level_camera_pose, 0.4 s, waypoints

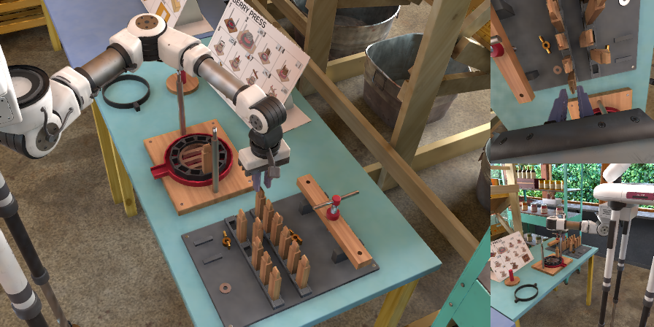R 68 997 872, 0 100 0, -90 0 -43, 19. Base. Camera 1135, 2 73 69, 100 -3 0
R517749468500600500410500457019 B500500500

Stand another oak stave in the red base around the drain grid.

R517756468
